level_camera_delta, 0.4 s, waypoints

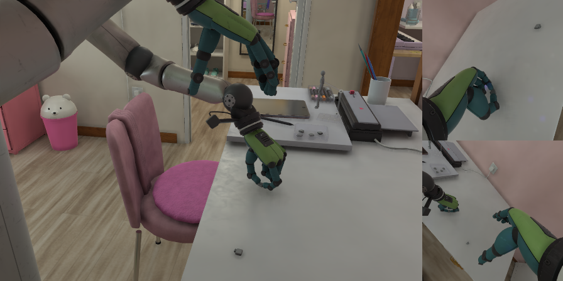R 31 163 556, 0 100 0, 99 0 16, 96, tips 15 -12 123, 21 106 124, 4 106 125, -13 107 122, -28 104 102. L 127 469 749, 0 100 1, -69 -1 72, 3, tips 18 -34 106, 18 -59 107, 6 -44 65, -10 -41 58, -21 -41 52. Camera 1231, 0 42 91, 100 -1 0

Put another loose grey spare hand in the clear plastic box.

R500500500 L533456551499479499497t500497499i501504499m500500500r499498499l500500500
